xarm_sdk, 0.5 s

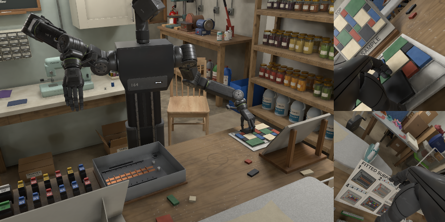R 489 -287 461, 0 0 -100, 100 0 0, 81, tips 13 -10 103, 18 89 104, 3 90 105, -11 90 102, -24 88 86. L 78 570 27, 13 3 -99, -96 -24 -13, 62, tips 13 -2 104, 20 -76 105, 5 -77 105, -8 -34 55, -18 -33 50. Base. Camera 1478 -191 837, -90 19 -41, 22 98 -3
right.set_servo_cartesian([489.3, -287.2, 461.3, -179.9, 0.0, 90.0])
right.set_gripper_position(850)
right.move_thumb(12.6, -10.4, 103.3)
right.move_index(17.7, 89.0, 104.3)
right.move_middle(3.3, 89.6, 105.3)
right.move_ring(-10.5, 89.9, 102.2)
right.move_little(-23.7, 87.8, 85.8)
left.set_servo_cartesian([77.8, 570.2, 26.6, -172.4, 0.2, -76.3])
left.set_gripper_position(654)
left.move_thumb(12.8, -1.9, 104.5)
left.move_index(20.1, -76.3, 105.3)
left.move_middle(5.3, -76.6, 105.3)
left.move_ring(-8.1, -33.7, 54.5)
left.move_little(-18.0, -32.8, 49.8)
base.move(0.0, 0.0, 0.0)

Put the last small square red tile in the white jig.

right.set_servo_cartesian([489.3, -287.3, 461.4, -179.9, 0.0, 90.0])
left.set_servo_cartesian([94.7, 561.8, 50.4, -172.8, 0.2, -75.5])
left.set_gripper_position(642)
left.move_thumb(12.8, -3.3, 104.5)
left.move_index(20.1, -74.9, 105.3)
left.move_middle(5.3, -75.2, 105.3)
left.move_ring(-8.1, -33.8, 55.1)
left.move_little(-17.9, -32.9, 50.1)
